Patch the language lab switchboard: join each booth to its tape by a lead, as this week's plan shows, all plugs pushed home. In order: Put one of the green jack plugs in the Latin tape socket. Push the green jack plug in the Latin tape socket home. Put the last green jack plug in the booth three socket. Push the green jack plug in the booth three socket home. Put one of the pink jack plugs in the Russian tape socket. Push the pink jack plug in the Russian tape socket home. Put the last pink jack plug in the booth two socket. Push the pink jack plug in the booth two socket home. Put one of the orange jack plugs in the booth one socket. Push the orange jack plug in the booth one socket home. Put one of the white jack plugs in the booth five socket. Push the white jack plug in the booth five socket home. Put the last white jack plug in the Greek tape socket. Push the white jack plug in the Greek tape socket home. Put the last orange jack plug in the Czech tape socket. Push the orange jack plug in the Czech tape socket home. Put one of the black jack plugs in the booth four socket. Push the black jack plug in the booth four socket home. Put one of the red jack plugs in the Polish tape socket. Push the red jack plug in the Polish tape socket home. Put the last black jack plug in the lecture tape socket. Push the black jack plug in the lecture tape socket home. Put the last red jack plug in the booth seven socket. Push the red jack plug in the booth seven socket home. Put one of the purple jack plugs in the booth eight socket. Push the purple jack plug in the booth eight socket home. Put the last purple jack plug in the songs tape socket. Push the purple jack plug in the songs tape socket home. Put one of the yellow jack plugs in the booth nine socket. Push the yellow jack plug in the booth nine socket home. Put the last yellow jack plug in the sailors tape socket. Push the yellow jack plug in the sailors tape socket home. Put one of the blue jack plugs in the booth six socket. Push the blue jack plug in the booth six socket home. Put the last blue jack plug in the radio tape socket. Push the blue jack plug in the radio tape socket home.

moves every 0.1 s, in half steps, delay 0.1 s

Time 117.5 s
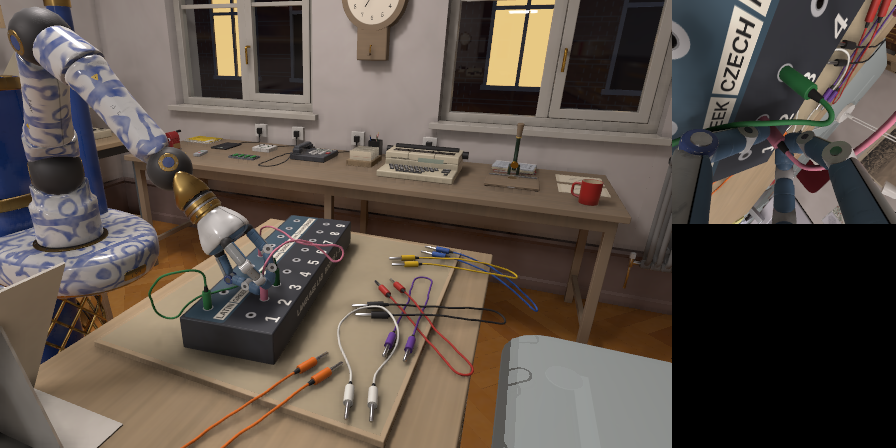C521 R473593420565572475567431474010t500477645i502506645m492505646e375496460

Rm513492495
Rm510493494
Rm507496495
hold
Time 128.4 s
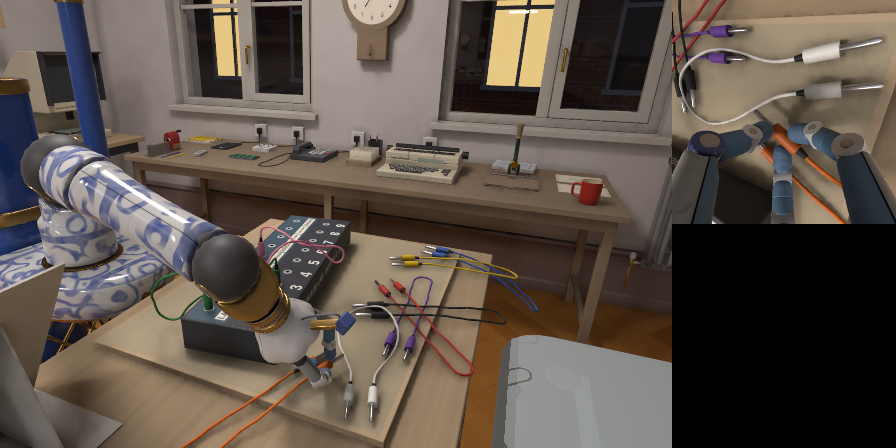C521 R498608386540583538442555441016t500479647i513506646m488505646e405540405

R491424508484492491500e465438509
R488414511479490490500e461432514
R486410512476488489500
R486410512476486489500
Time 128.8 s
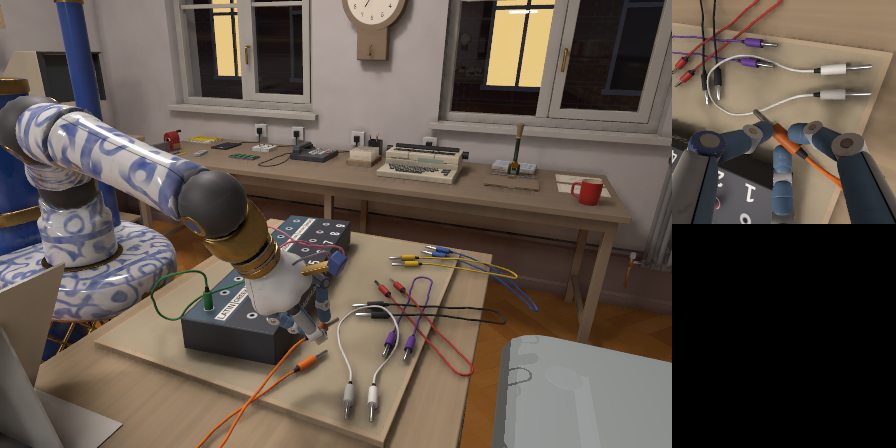C521 R495588388544585528451549428016t500479647i513506646m488505646e396523408

R486410512474486491500
R484420516470484491500
R481430518462480489500
R476444521452476489500e447428550
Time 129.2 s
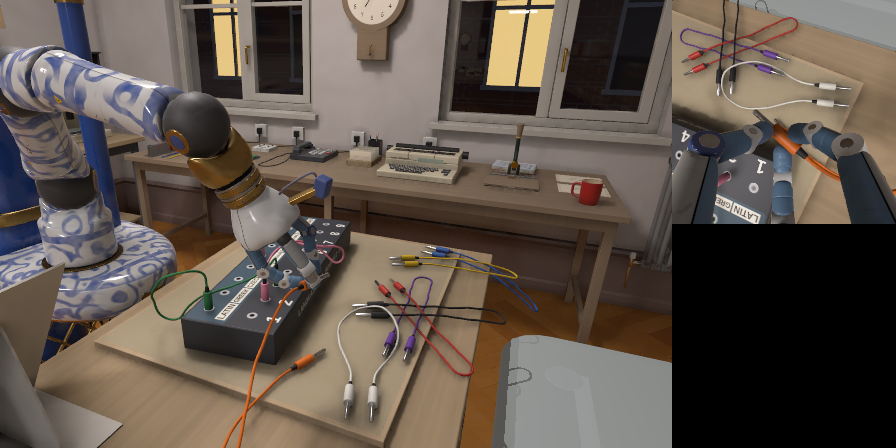C521 R492573390548586516462537415016t500479647i513506646m488505646e391512414

R470458527440470489500
R468468531433468494500
R466472532431468498500
R464478533430468503500
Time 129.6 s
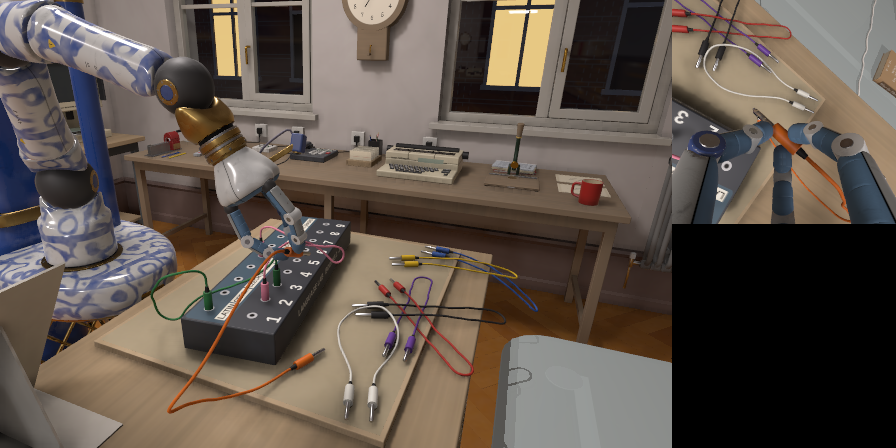C521 R485563396554583483487488402016t500480647i513506646m488505646e377492435

R458484535429470509500
R454492540430474513500
R451500542432476517500
R452506544435478522500
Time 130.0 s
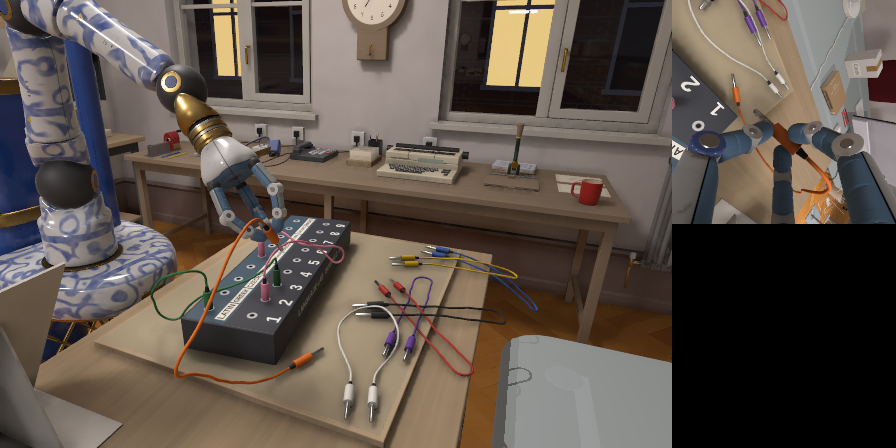C521 R475561403554570453510439421016t500480647i513506646m488505646e374482462

R453514541437482525500
R467530529447488521500
R482546517462492515500
R496564505478496510500
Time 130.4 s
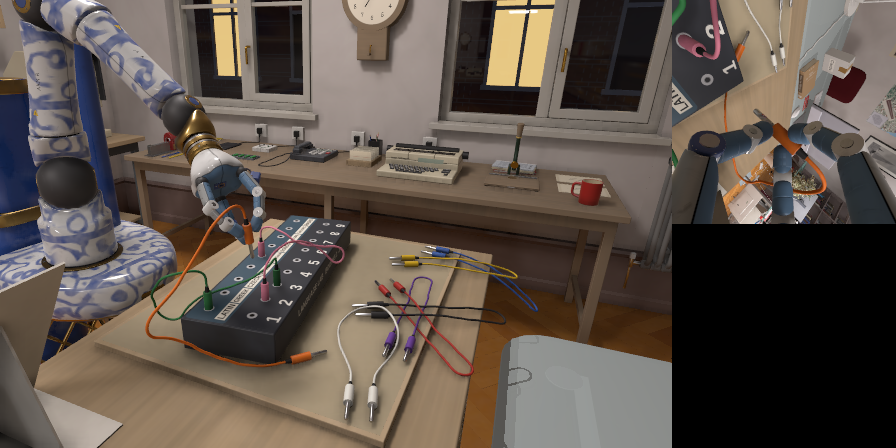C521 R468566410551557435526418449016t500480647i513506646m488505646e373481469

R503574498489498505500e547520416
R505572497495500503500
R505562497497500502500
R503544501
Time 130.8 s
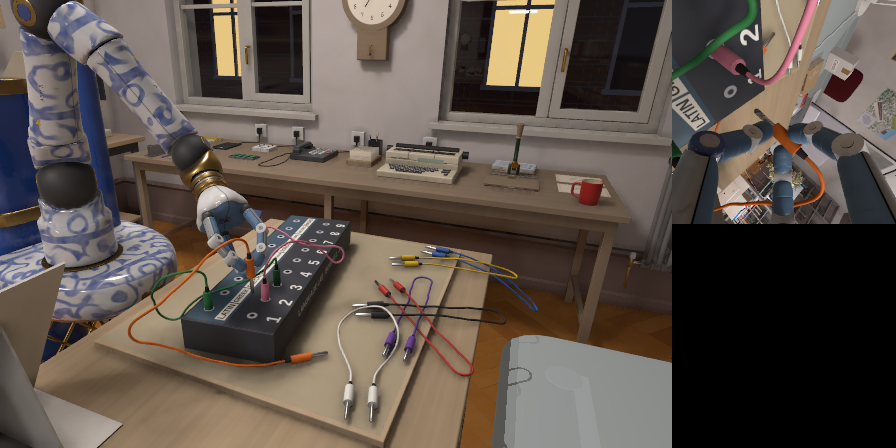C521 R468582409549553431531415456016t500480647i513506646m488505646e385487451

R500524500
R499510498
hold
hold
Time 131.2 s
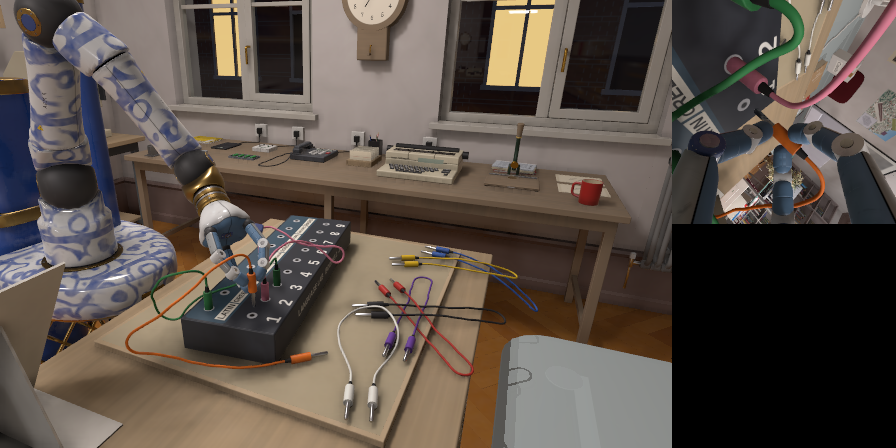C521 R468585409549553431531415456016t500479647i513506646m488505646e387488448

hold
hold
hold
R498504501498500501500
R497510499497500502500
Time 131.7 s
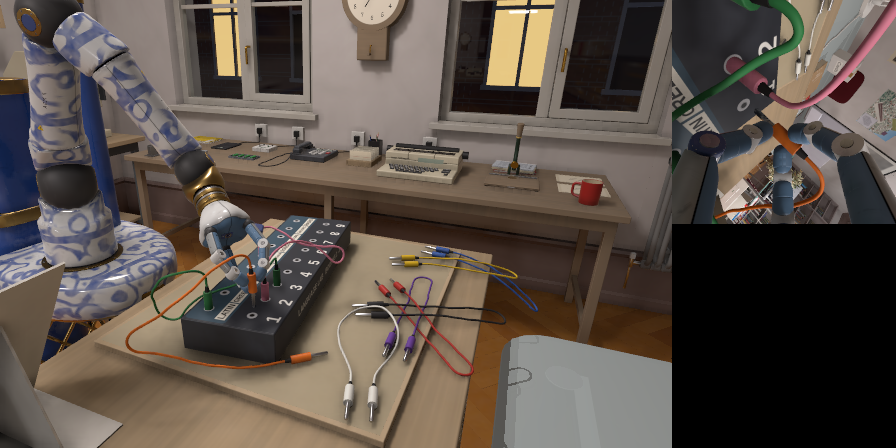C521 R468586409549553431531415457016t500479647i513506646m488505646e387489447

R496512498495500503500
R497512499
R498510501499500503500
R498510501
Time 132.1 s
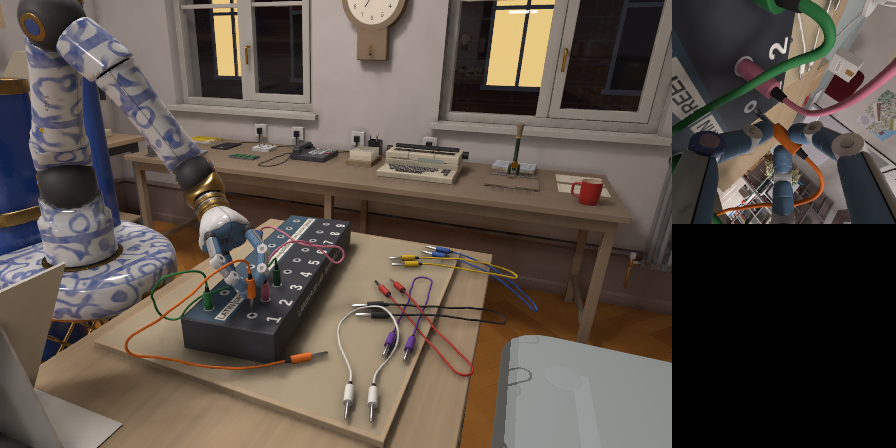C521 R468588409548552430532415459016t500479647i513506646m488505646e389490446

R498508501
R500506500
R500504500
R500504500
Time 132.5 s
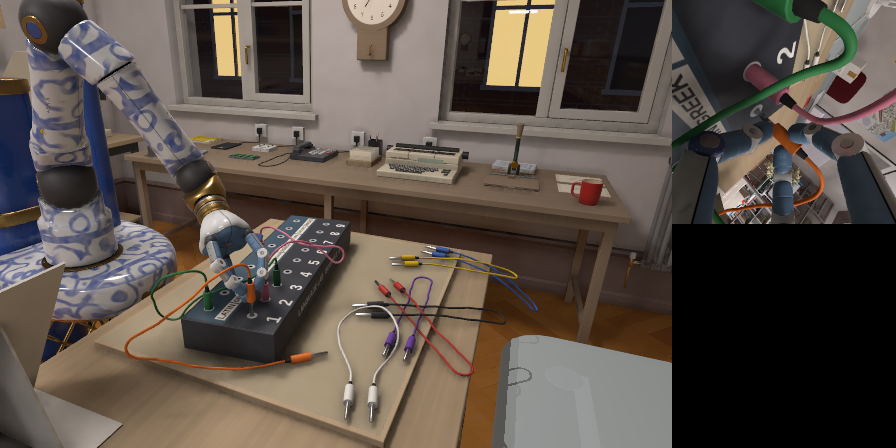C521 R468590409548553430533415458016t500479647i513506646m488505646e390491444

hold
R500502500
hold
hold
hold
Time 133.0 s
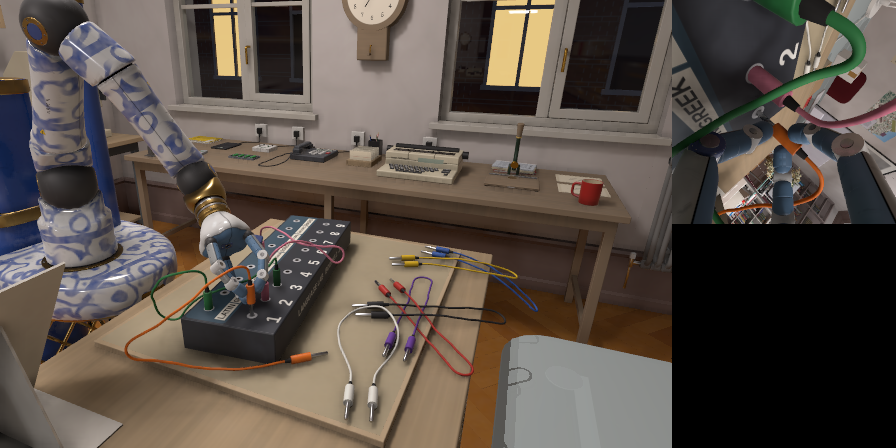C521 R468590409548553430533415458016t500479647i513506646m488505646e391491444

R500504500
R500508500504500502500
R500510500506500506500
R500510500509500506500
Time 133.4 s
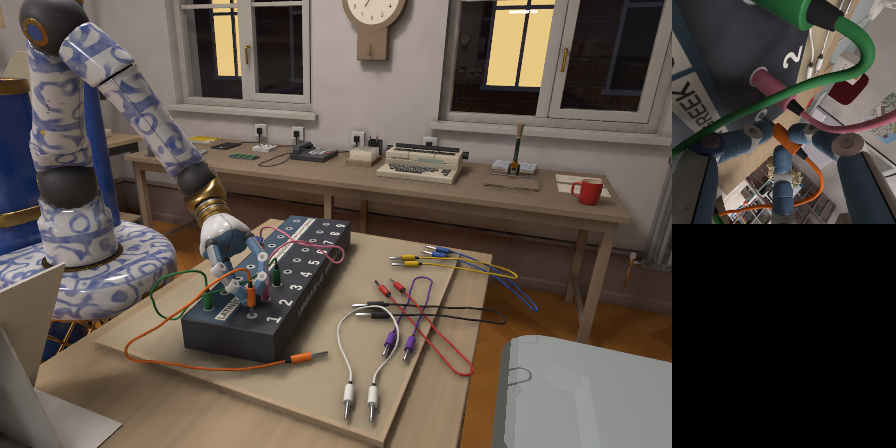C521 R468592409547555431534417457016t500479647i513507646m488506646e391491443

R500512500509500506500
R499512498
R499510498504500502500
hold
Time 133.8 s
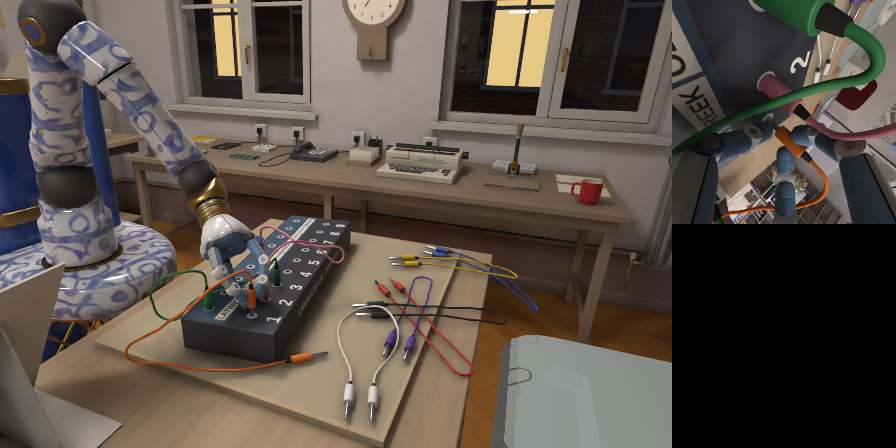C521 R468593409545559433537420453018t500480647i512509646m488509646e391491443

hold
hold
hold
R500498500
R500494500
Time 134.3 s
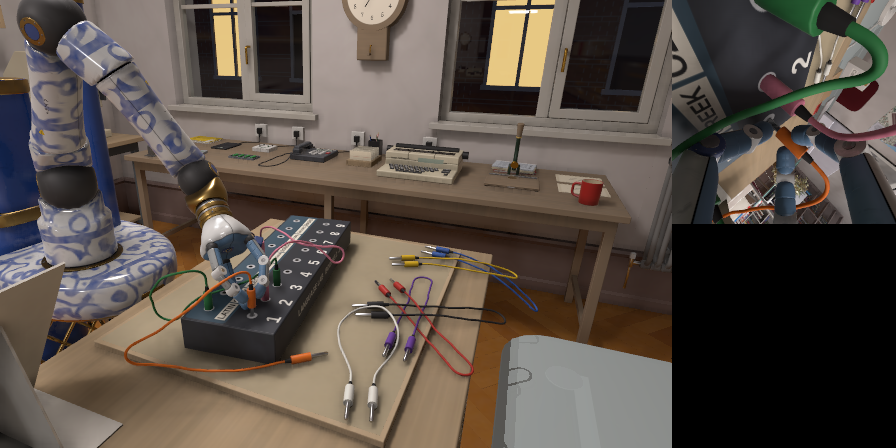C521 R468593409545560434537420453018t500479647i513509646m488508646e390491443

R500494500
hold
hold
hold
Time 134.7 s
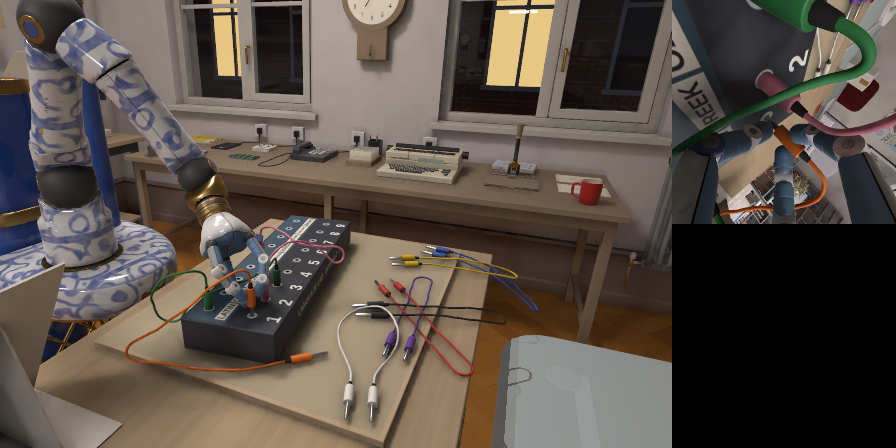C521 R468592409545560434537420453017t500479647i513507646m488507646e390491444

hold
Rt500494500i510506500m491505499
Ri509505499
Ri509505498m491505498
Ri504502500m493504500
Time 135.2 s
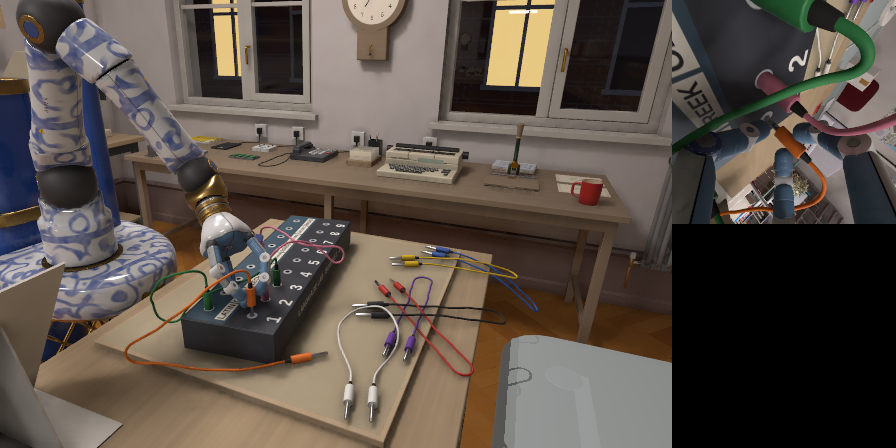C521 R468592409545560434537420453030t500474647i519511645m482510645e390491444

Ri500500501m498501501
Rm501500502
Ri498499501
Rm502499501
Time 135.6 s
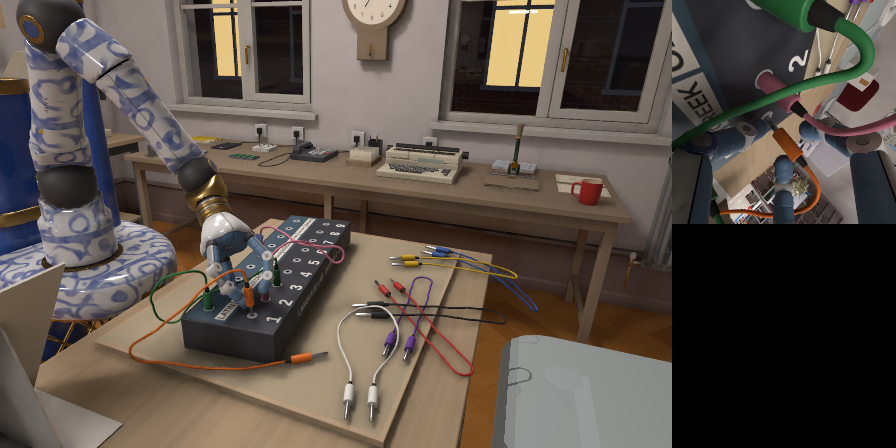C521 R468592409545560434537420453035t500474647i521512646m478512645e390491444

hold
hold
hold
hold
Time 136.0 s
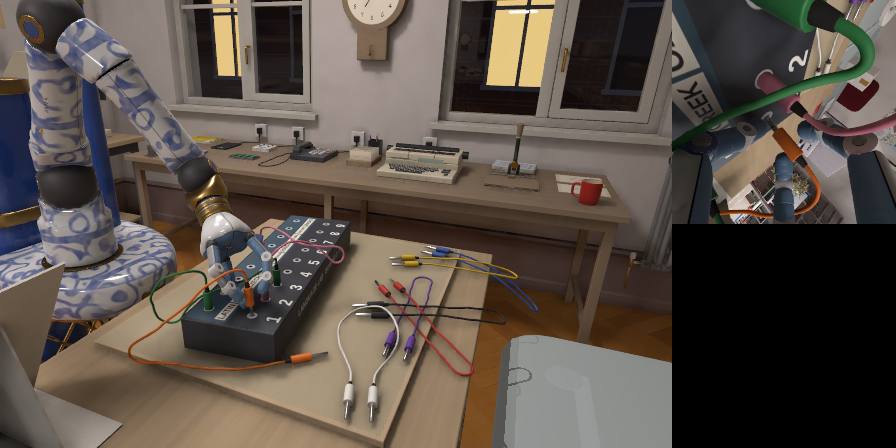C521 R468592409545560434537420453032t500474647i520511646m480511646e390491444

hold
hold
R502488496507502503500
R504474492512502504500
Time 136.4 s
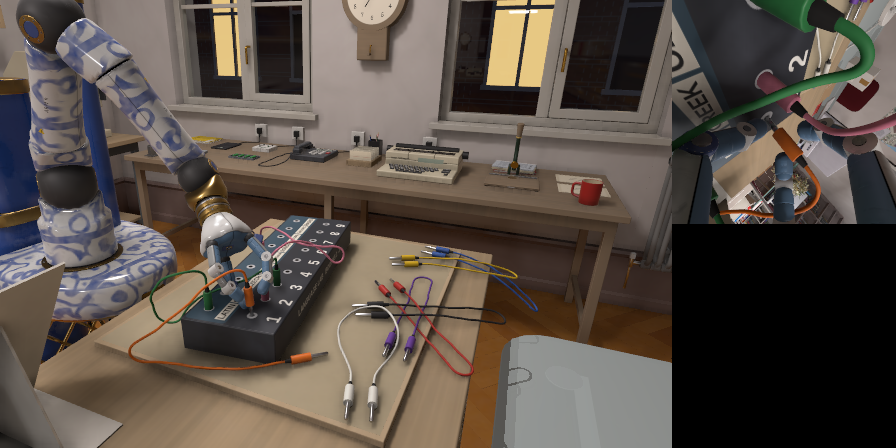C521 R468592409545560434537420453032t500474647i520511646m480511646e390491444

R504468492513502506500
R503472493512502504500
R502482496508500502500
R502492499
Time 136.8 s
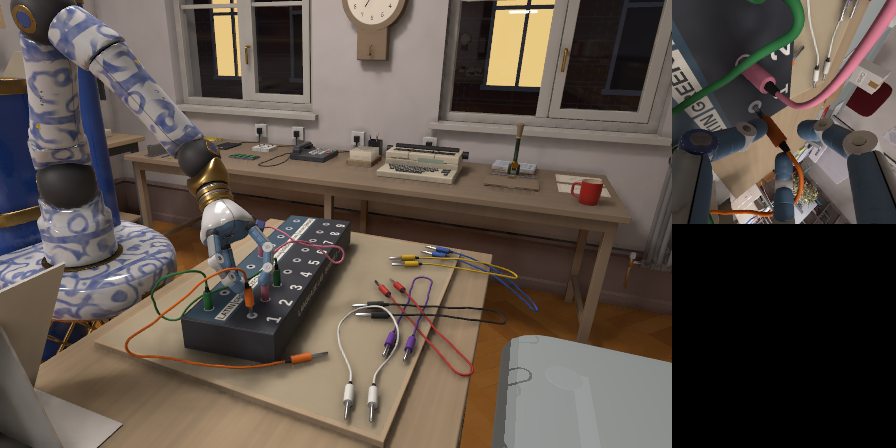C521 R468586408542568439539426445032t500474647i520511646m480511646e384487450

hold
hold
hold
hold
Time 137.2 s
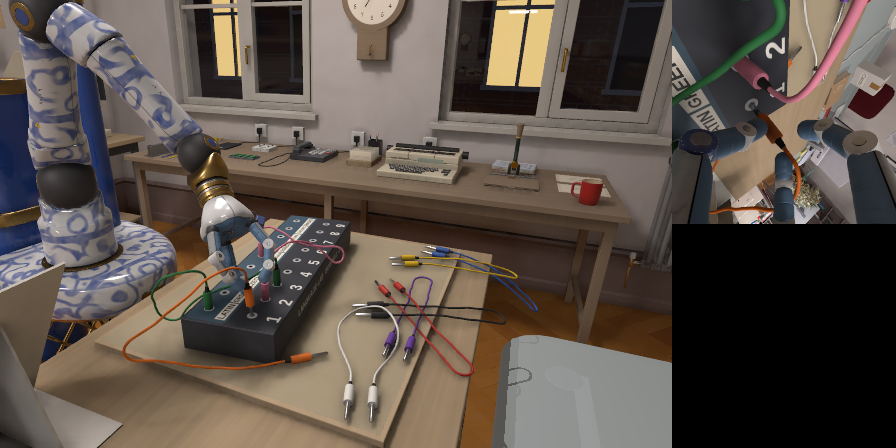C521 R469586408542568440539427444032t500474647i520511646m480511646e384487450

hold
hold
hold
hold
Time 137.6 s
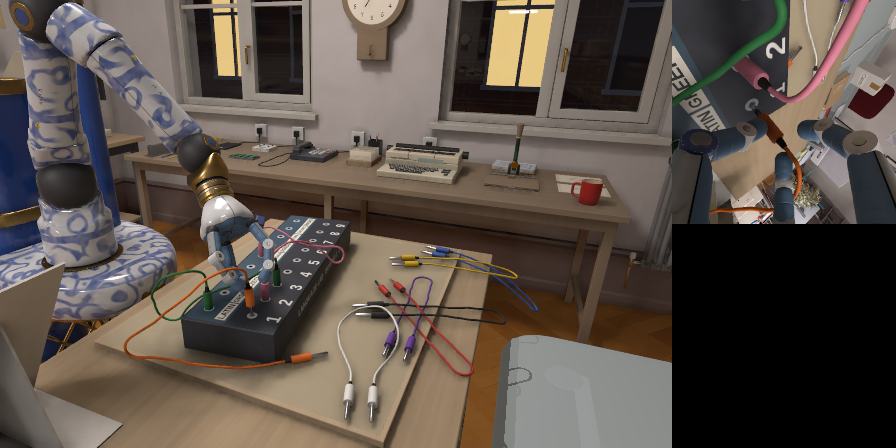C521 R468586408542568440539427444032t500474647i520511646m480511646e384487450

hold
hold
hold
hold
